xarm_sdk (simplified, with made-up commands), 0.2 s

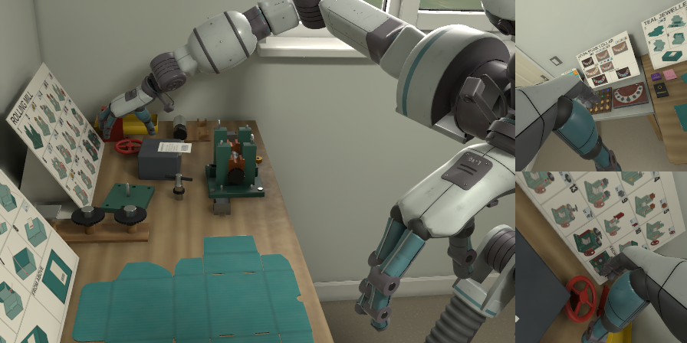R 486 -972 68, -15 -41 -90, 93 -36 1, 112, tips 21 -9 153, 34 124 155, 9 124 155. L 564 210 372, 0 0 -100, -100 0 0, 119, tips 21 14 152, 30 -130 154, 6 -130 154. Base. Camera 986 518 758, -48 -74 -47, -85 52 5
right.set_servo_cartesian([485.8, -971.6, 68.1, 179.2, 26.0, 68.6])
right.set_gripper_position(801)
right.move_thumb(21.3, -8.5, 153.1)
right.move_index(34.0, 123.9, 154.8)
right.move_middle(9.4, 124.2, 154.7)
left.set_servo_cartesian([563.5, 209.5, 371.8, -180.0, 0.0, -90.0])
left.set_gripper_position(850)
left.move_thumb(21.4, 13.5, 151.9)
left.move_index(29.9, -129.6, 153.6)
left.move_middle(5.8, -130.1, 154.5)
base.move(0.0, 0.0, 0.0)

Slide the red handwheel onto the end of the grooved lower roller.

right.set_servo_cartesian([486.7, -965.4, 55.2, 179.2, 26.0, 68.7])
right.set_gripper_position(800)
right.move_thumb(21.4, -7.8, 153.1)
right.move_middle(9.4, 124.4, 154.7)
left.set_servo_cartesian([563.6, 209.5, 371.8, -180.0, 0.0, -89.9])
base.move(0.1, 0.0, 0.0)
